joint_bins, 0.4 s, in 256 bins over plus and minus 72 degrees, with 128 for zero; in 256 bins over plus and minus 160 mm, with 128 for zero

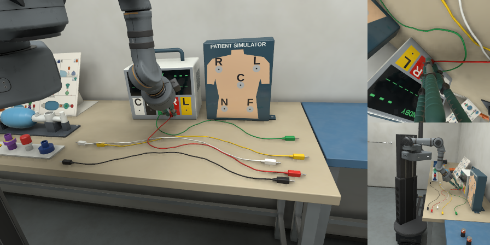R joints 62 -102 80 102 7 -57 104, 514 224 61, 47 54 -69, -45 -53 -72, 15. Torso joints 907. Base. Camera 128 -581 432, 43 79 -43, 86 -51 -8

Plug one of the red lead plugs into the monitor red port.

125 130 128 125 128 131 128 1 128 128 128 128
